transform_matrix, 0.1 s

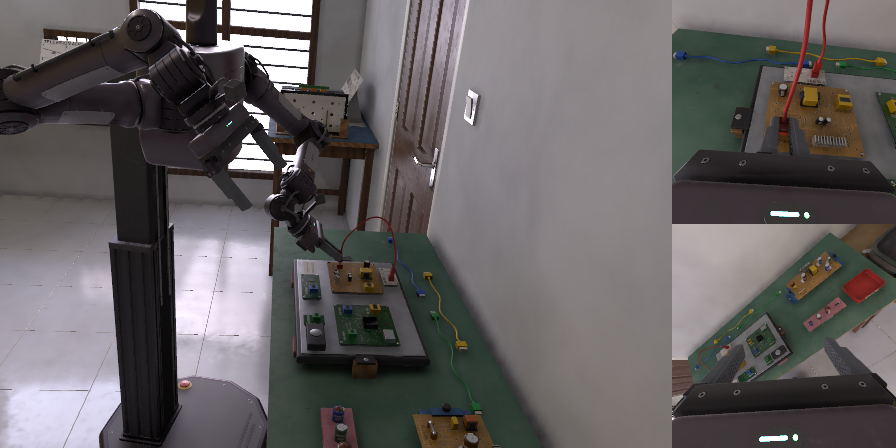R 307 -456 451, 64 8 -76, -27 -91 -32, 110. L 411 43 87, 77 16 -62, 20 -98 1, 13. Base. Camera 501 -1323 768, -7 92 -40, 99 11 9
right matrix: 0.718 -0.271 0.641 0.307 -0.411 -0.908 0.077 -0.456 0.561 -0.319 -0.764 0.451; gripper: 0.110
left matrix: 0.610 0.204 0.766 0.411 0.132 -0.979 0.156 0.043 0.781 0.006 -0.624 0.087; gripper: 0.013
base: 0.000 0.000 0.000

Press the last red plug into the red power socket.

right matrix: 0.718 -0.270 0.641 0.307 -0.411 -0.909 0.076 -0.456 0.562 -0.318 -0.763 0.451
left matrix: 0.611 0.205 0.765 0.411 0.132 -0.979 0.156 0.043 0.781 0.005 -0.625 0.081; gripper: 0.000
